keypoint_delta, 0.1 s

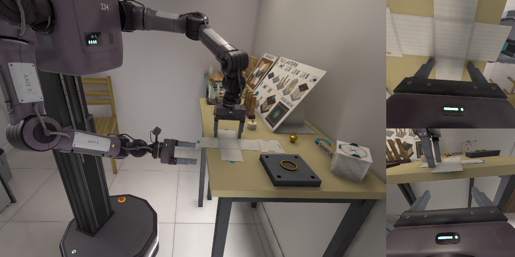R 15 440 659, 100 8 3, 3 0 -100, 104. L 152 382 713, 0 100 0, -100 0 6, 85. Base. Camera 1299, 2 45 89, 100 -3 0

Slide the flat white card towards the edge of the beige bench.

R503501500 L499502500511500499488500501 B500500500
